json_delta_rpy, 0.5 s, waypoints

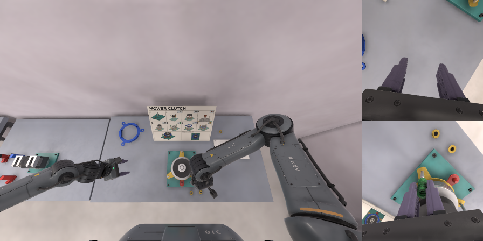R 190 -90 140, 0 0 -100, -79 62 0, 18. L 242 320 158, 12 -33 -94, -94 -34 0, 55. Base. Head 0 67. Camera 218 0 901, 39 0 -92, 0 -100 0

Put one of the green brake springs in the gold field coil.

{"right": {"position": {"x": 1.4, "y": 0.6, "z": -5.7}, "rotation": {"roll": 0.1, "pitch": 0.0, "yaw": 0.0}, "grip": 0.00}, "left": {"position": {"x": 0.1, "y": -0.2, "z": -0.2}}, "base": {"forward": -0.1, "left": 0.0, "turn_left": 0.0}}
